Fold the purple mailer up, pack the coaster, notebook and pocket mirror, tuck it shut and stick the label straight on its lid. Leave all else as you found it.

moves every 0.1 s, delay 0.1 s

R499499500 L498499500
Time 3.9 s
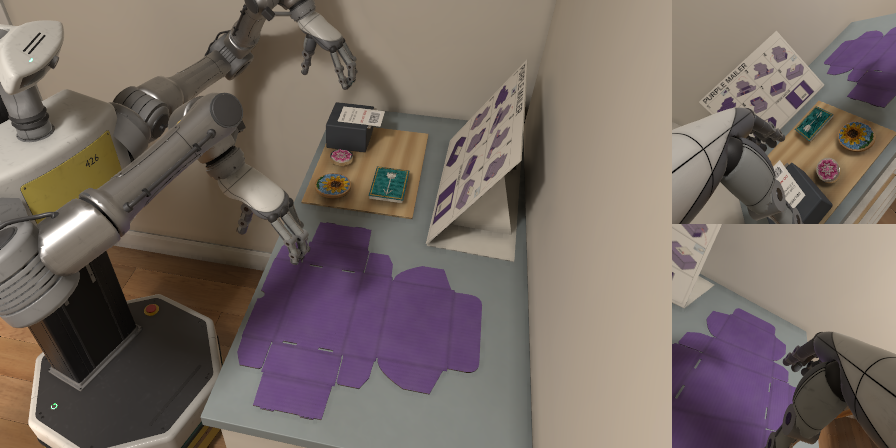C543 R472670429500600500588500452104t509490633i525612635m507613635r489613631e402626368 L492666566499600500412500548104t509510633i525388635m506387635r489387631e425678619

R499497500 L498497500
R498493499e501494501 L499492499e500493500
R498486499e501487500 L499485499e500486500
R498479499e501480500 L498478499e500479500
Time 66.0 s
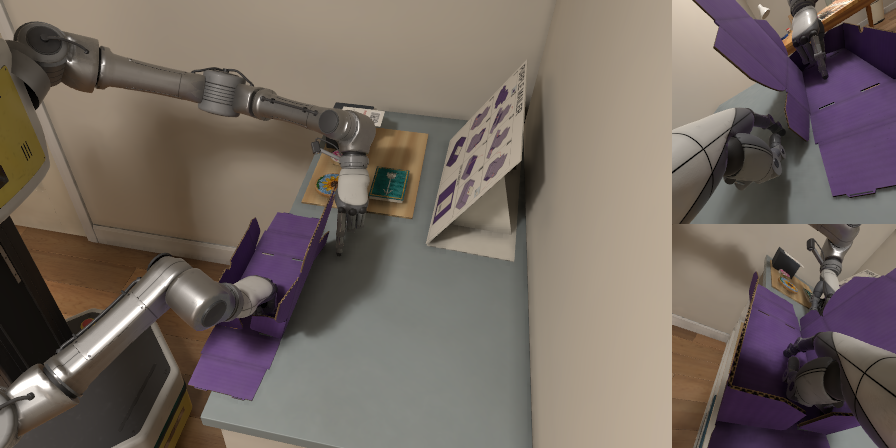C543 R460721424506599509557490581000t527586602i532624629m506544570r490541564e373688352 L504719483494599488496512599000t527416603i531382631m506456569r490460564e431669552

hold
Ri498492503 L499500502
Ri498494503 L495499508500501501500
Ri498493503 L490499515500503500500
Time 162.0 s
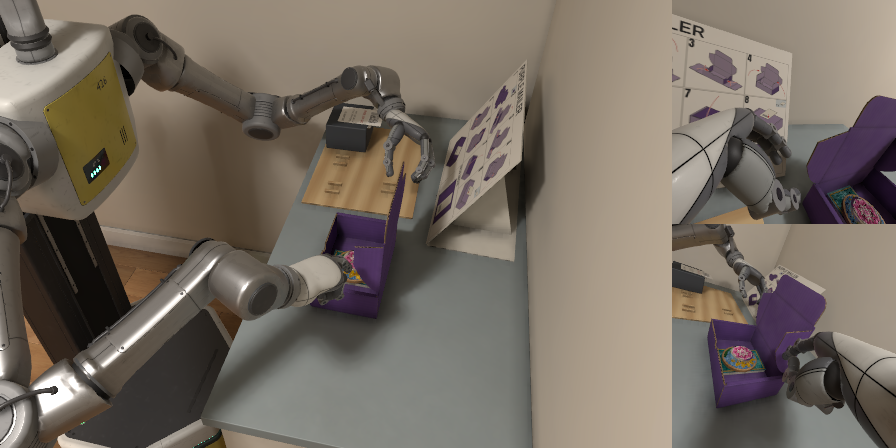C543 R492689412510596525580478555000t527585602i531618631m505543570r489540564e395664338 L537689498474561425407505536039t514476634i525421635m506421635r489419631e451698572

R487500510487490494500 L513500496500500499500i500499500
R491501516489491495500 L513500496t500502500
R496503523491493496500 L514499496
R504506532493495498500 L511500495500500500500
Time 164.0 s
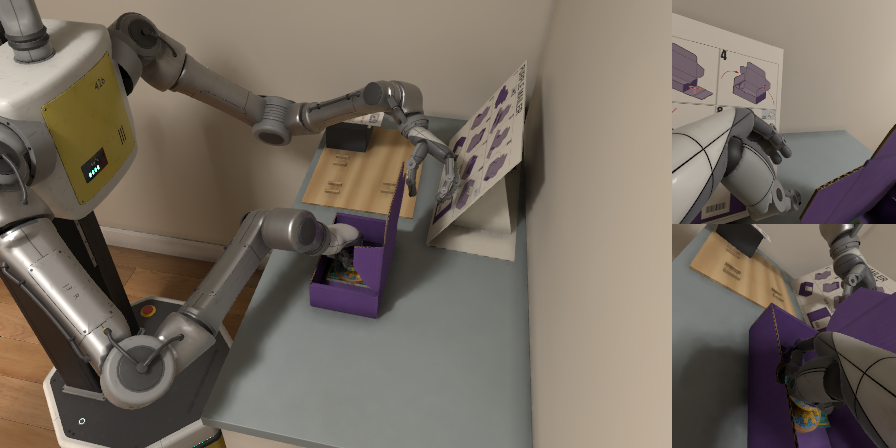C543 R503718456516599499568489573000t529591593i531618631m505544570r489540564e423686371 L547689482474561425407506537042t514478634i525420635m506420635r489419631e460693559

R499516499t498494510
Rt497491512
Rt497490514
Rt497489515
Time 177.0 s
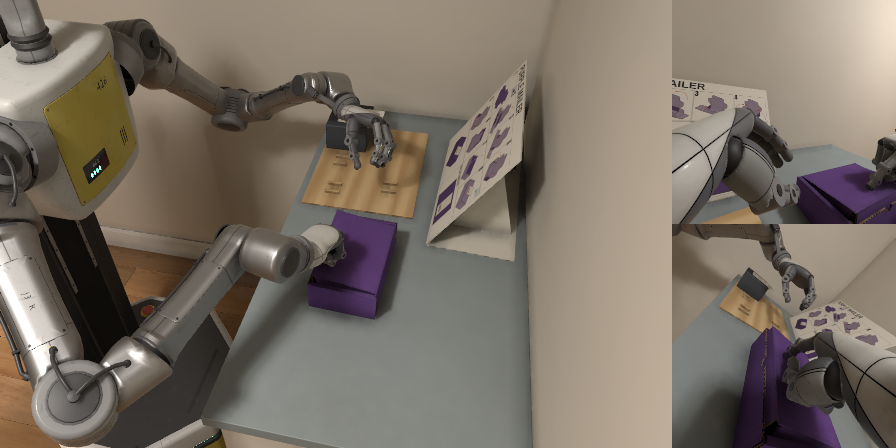C543 R495704443521596519550473583000t527585602i531620631m506544569r489540564e412672350 L516685505497559420417543535029t515472634i525427635m507426635r489424631e426704591

R497511501
R497510501
R497509500i501497501
R497508500i501497501
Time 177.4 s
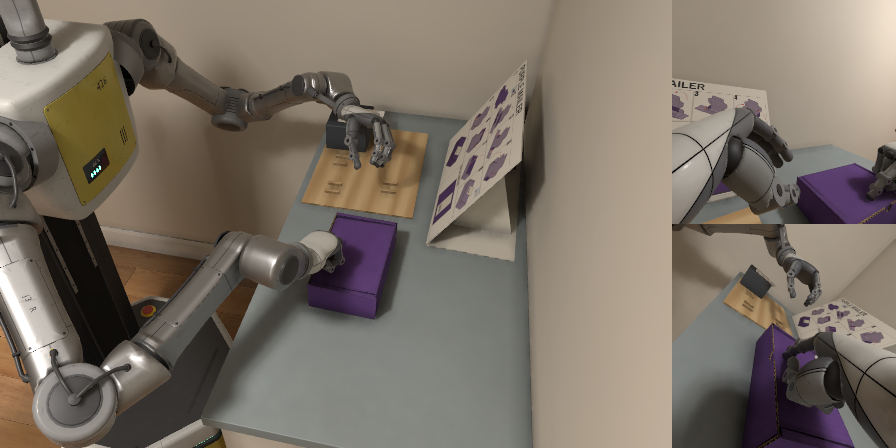C543 R494708443521596519550473583000t527585602i531620631m506544569r489540564e410675351 L516685505497559420417543535029t515472634i525427635m507426635r489425631e426704591

hold
Ri502494502
Ri502493503
Ri502492503
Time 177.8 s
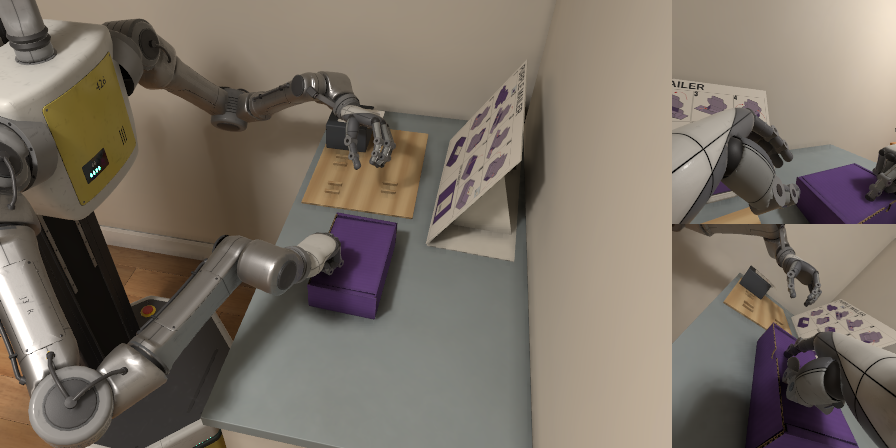C543 R494709443522595520550471582000t527585602i530622629m506544569r489540564e409676351 L516685505497559420417544535029t515472634i525427635m507426635r489425631e426704591

hold
Ri502491503
Ri502490503
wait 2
Ri503490504
L498499500
hold
Ri502488504 L499499500
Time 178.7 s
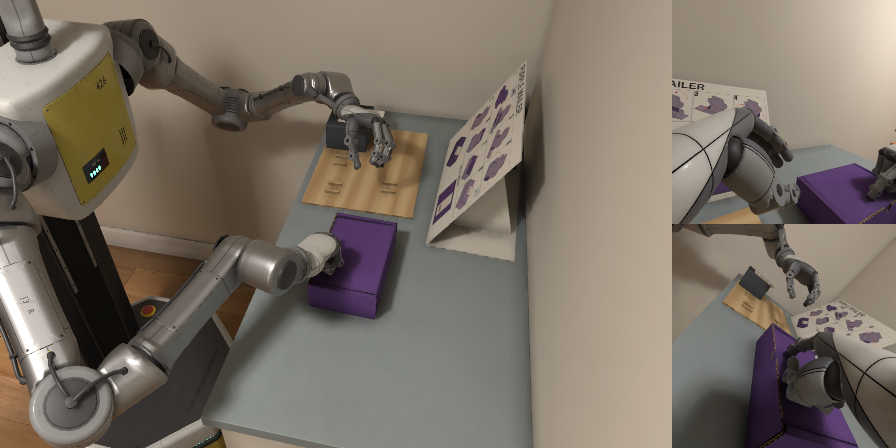C543 R494709443522595521550471582000t527585602i531621630m506544569r489540564e409676351 L516685505497559420417544535029t515472634i525427635m507426635r489425631e426705591

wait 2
Ri502487504 Li500499500
Lt499504501i501494502m500498501r500501500
Lt497515502i501484503m500488502r499514492
Ri502487505 Lt495528501i501472502m500475502r499528474
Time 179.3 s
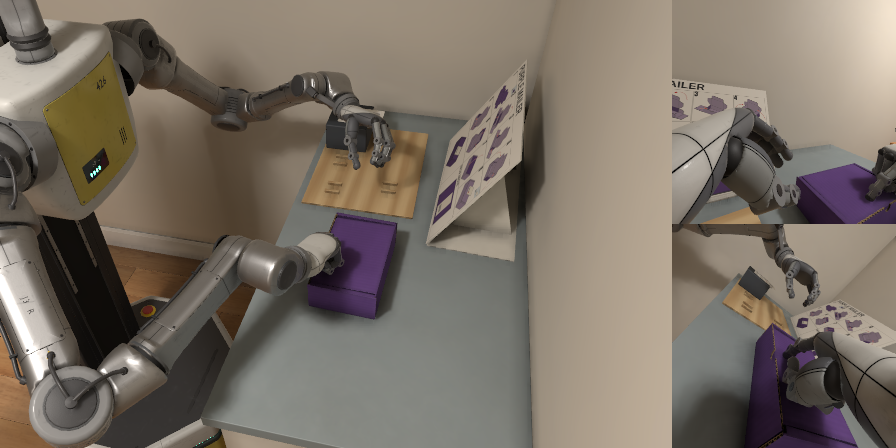C543 R494709443522595521550471582000t527585602i531620630m506544569r489540564e409676351 L516685505497559420417544535035t514475635i525423637m507424636r489427631e426705591

Ri502486505 Lt495529498i500472498m500468499r500529452
Lt497523496i500479496m500474497r500516456
Ri502487504 Lt498512497m500486498r501503474
Lr501500490
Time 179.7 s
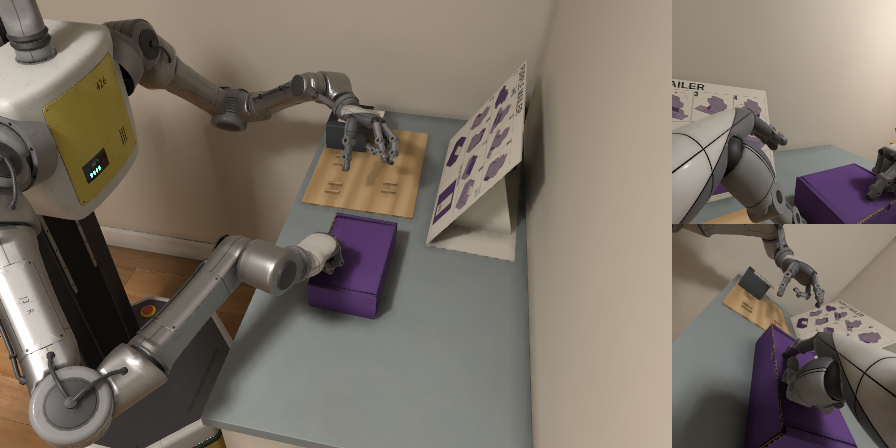C543 R494709443522595521550471582000t527585602i531620631m506544569r489540564e409676351 L516685505497559420417544535099t509507634i525393637m507390635r488458580e426705591

Lr501499495
L500499501501500500500t501495501i500498499m500502500r500499496
R498502500 L501499505504500502500t501491501i500502500m500506500
R498496500 L504499510509500505500t502489501i500505499m500509500
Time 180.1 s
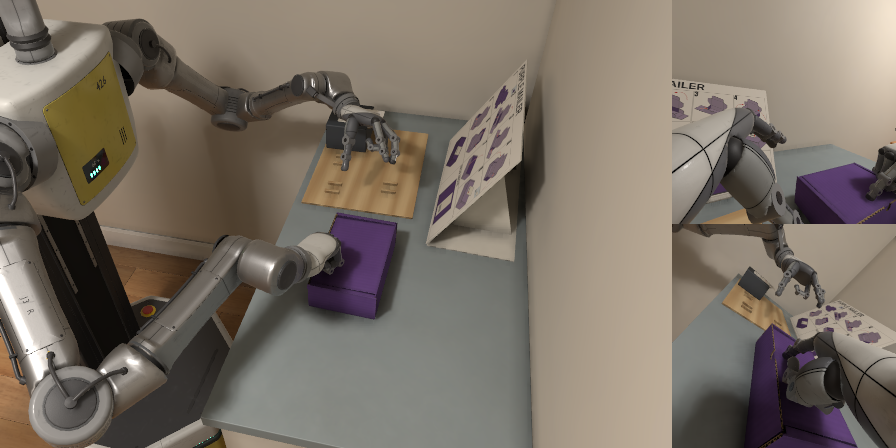C543 R494709443522595521550470582000t527585602i531620631m506544569r489540564e409676351 L516685505497560420417543535100t509507633i525393636m507389635r489457572e426704591

R498486500 L506499514512500508500t502490500i500505499m500510500
R499477498i500489503 L507499517515500510500t502490500i500504498m500510500
R500472488499500503500i499497500 L506499518516500510500t502490500i500505499m500510500
R500473475501500507500i498507498 L507499519517500510500t502490500i500507500m500511500
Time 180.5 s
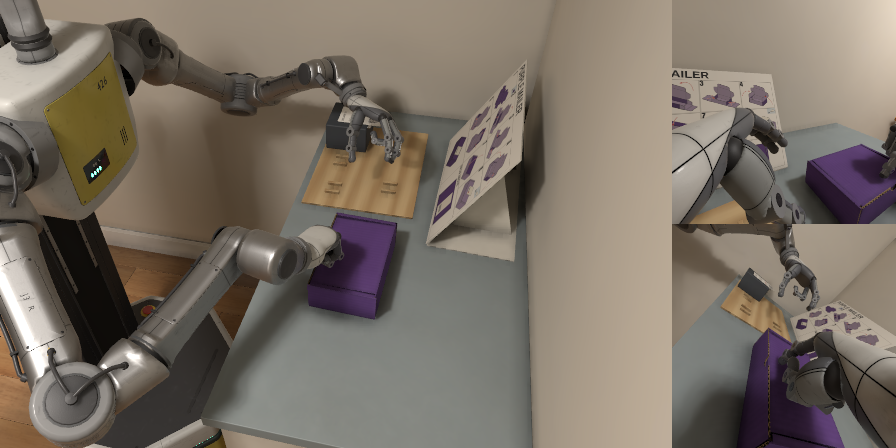C543 R494703443521596519550473582000t527585602i533607635m506544569r489540564e411673350 L518686512489572432413526542077t511494634i525400636m507401635r489457572e432696597

R501481461502500511500i499511497 L507499519516500510500t502489500i500510500m500511500
R502488453503500513500i499509497 L507499518516500510500t502490500i500511500m500511500
R502491449504501514500 L508500518517499510500t501491500i500511500m500510500
R502492450504501514500 L508500518517499510500t501492500i500510500m500510500
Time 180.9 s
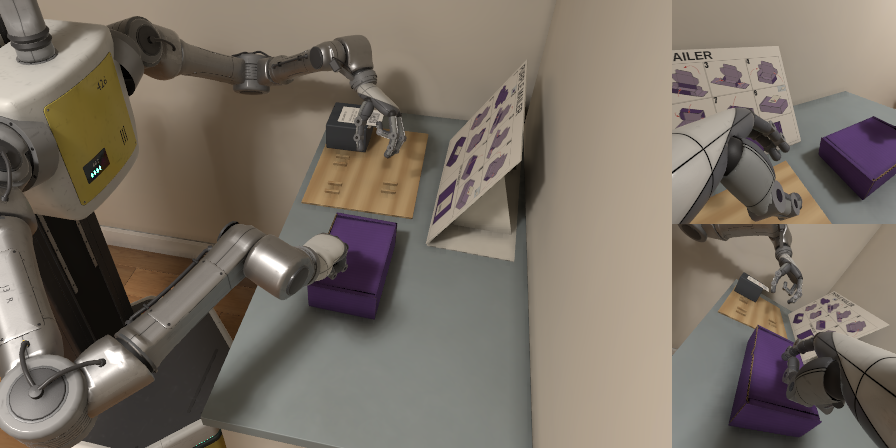C543 R494696427506597522554478581000t527585602i531618631m506544569r489540564e409659343 L521687520478583449411503545050t513481634i525412635m507416635r489457572e441683602

R501492457503501512500 L507500519516500510500t501493500i500510500m500505500
R501493465503500510500 L507500519516500510500t500498500i500505500m500505500
R500496475502500507500 L508501519516500510500t500498500i500505500m500504500
R500497484501500504500 L508501518517500510500i500502500m500502500r500500499
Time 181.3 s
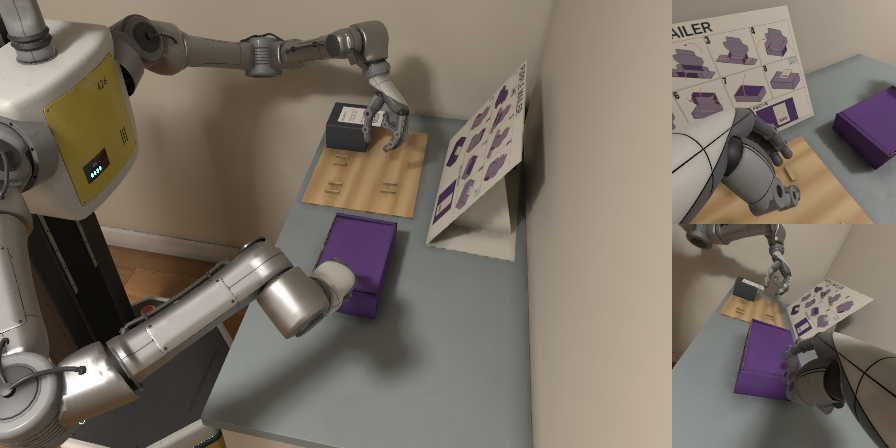C543 R494693411492596527557483580000t527585602i531619631m506544569r489540564e406653339 L524687529465588469412480542034t515474634i525423636m507424635r489457572e449671603

L508501518517500510500t501492498i500505499m500504498r500499498
R499499498499500501500 L507500518517500510500t500499500i500502500m500501500r500499500
L507501518516500510500t500497500i500502500m500503500r501500500
R499499500 L507502518516500510500t499503501i501500500m500499501r500500501
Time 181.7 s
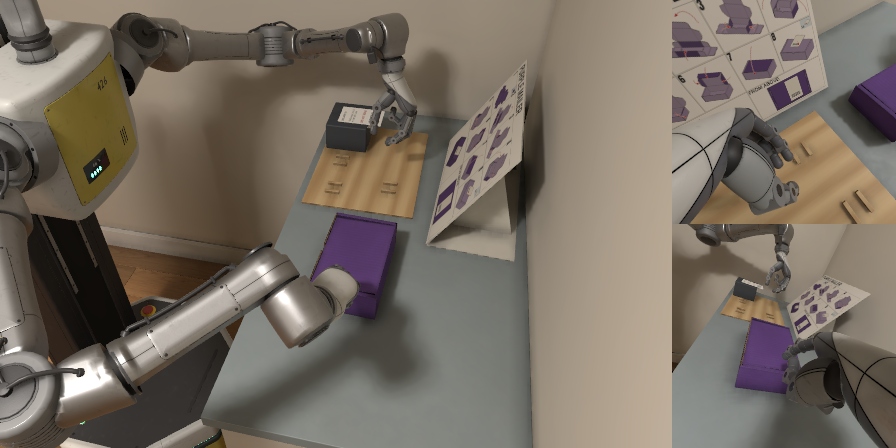C543 R494693408489596527558484580000t527585602i531619631m506544569r489540564e406652339 L527688537452587489416458535027t515470633i525427635m507427635r489456571e458662599

L508502518516500510500e521480482
L508502519516500510500i500499500e520475484
L508502523514500508500e516471490
L508503529512500506500e511471495
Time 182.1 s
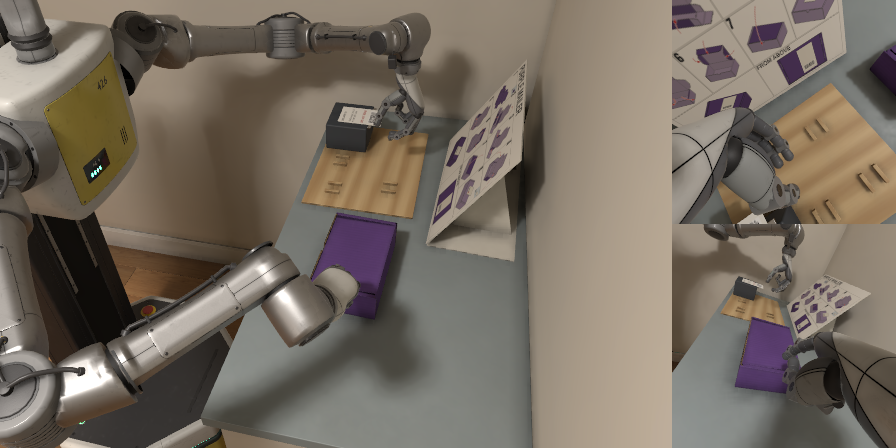C543 R494693408489596526558485580000t527585602i531619631m506544569r489540564e406652339 L530689546439579507424439524029t515472634i526427635m507427635r489456571e466653593

L509503537508500504500e506476499
L510503543505500502500e503483501
L509504543e499494503
L508504539e499498502
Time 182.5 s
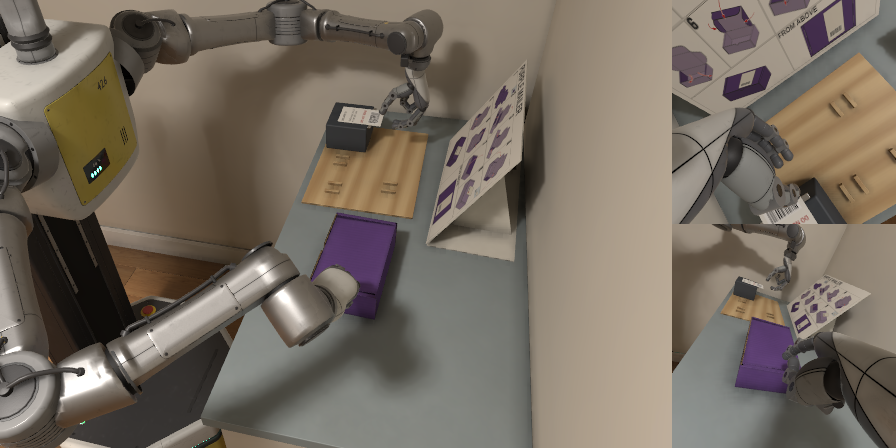C543 R494693408489596526558485580000t527585602i531619631m506544569r489540564e406652339 L534691562434574514428433517029t515472634i525426635m507427635r489456571e468643593

L505503528
L503501518
hold
L499499502
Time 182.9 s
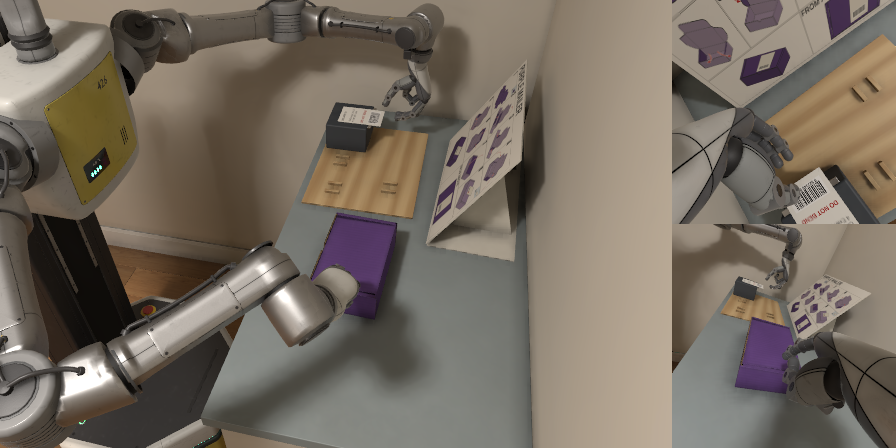C543 R494693408489596526558485580000t527585602i531619631m506544569r489540564e406652339 L537692572435574514428433517029t515472634i525426635m507427635r489456571e467642595

hold
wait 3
L498498499
hold
hold
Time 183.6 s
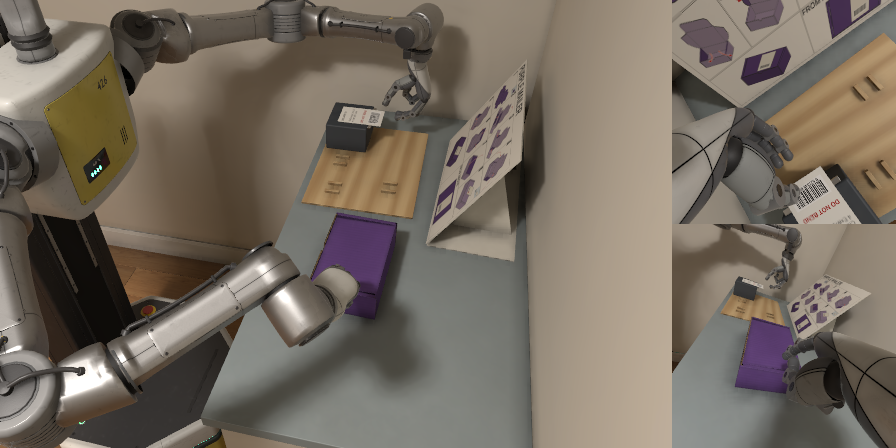C543 R494693408489596526558485580000t527585602i531619631m506544569r489540564e406652339 L536692572435575515427433517029t515472634i525426635m507427635r489456571e467642595

hold
L496502501
L492506502
L488509503
L486511503
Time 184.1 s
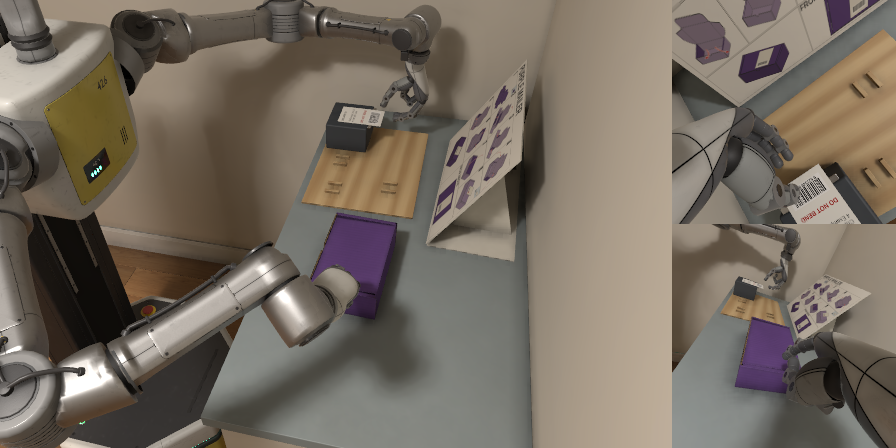C543 R494693408489596527558485580000t527585602i531619631m506544569r489540564e406652339 L535694573435575515427433517029t515472634i525426635m507427635r489456571e466643597

L486512503
L488510503
L491508502
L493506501t500498500i500501500m500502500
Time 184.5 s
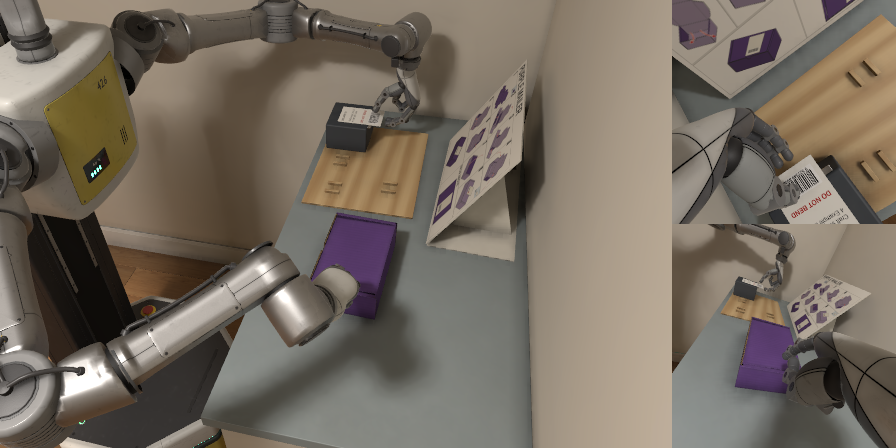C543 R494693408489596527558485580000t527585602i531619631m506544569r489540564e406652339 L530698574435575515427433517029t515472634i525426635m507427635r489456571e462645601

L495502500t501495500i500504500m500505500
L497499500m500505500
R498499499 L498497500t501496500i500504500m500505500
Lt501497500i500504500m500505500
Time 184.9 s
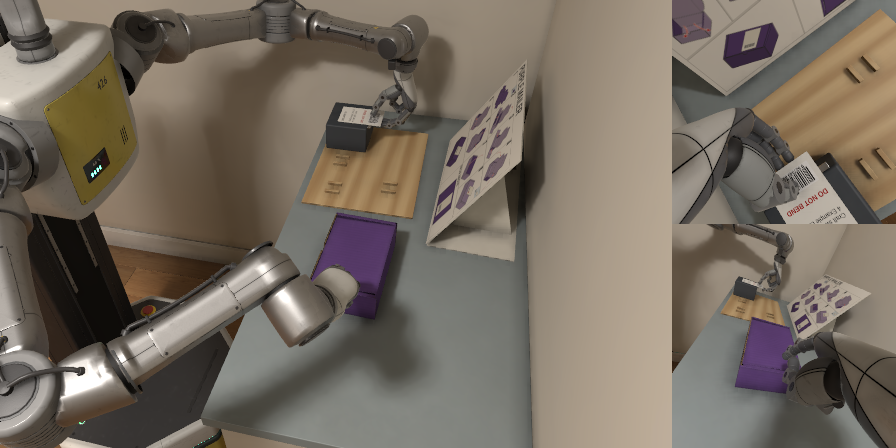C543 R494693408489596526558485580000t527585602i531619631m506544569r489540564e406652339 L529700574435575515427433517021t516468634i525430635m507431635r489456571e460645602

L499497500t501497500i500504500m500505500
R499499500 L498497500t501496500i500505500m500505500
L498496500i500505500m500505500
Lt501496500i500505500m500505500
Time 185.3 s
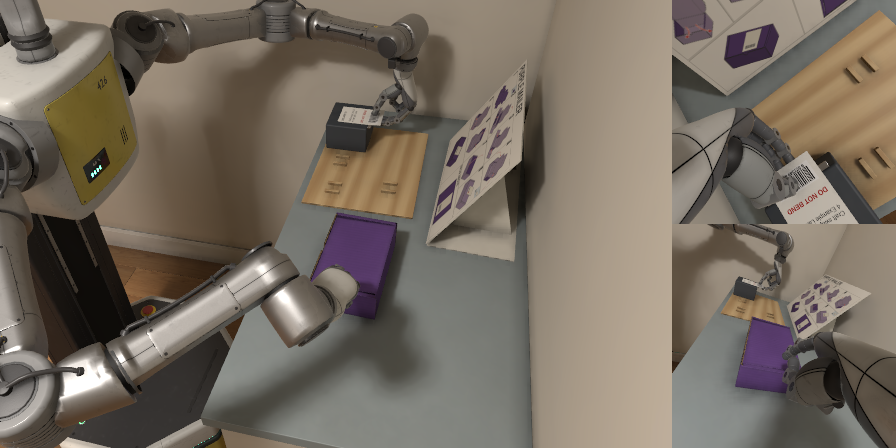C543 R494693408489596527558485580000t527585602i531619631m506544569r489540564e406652339 L528699574435575515427433517011t516464634i525435635m507438636r489456571e460645603

L499497500t501496500i500505500m500505500
L499497500i500505500m500505500
L498497499t501496500i500505500
L498497499t499500500i500502500m500501499
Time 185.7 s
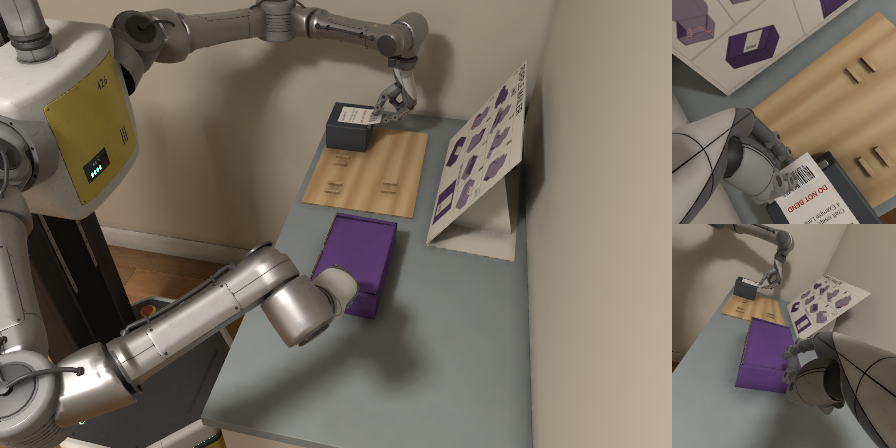C543 R494693408489596526558485580000t527585602i531619631m506544569r489540564e406652339 L528698575435575515427433517001t517460634i526441636m507443636r489456571e460645603

Lt500495498i499502499m500503498r500500499
Lt501490496i499503498m500505497r500500497
Lt501487495i499505497m500507496
Lt501488496m499506497r500500497
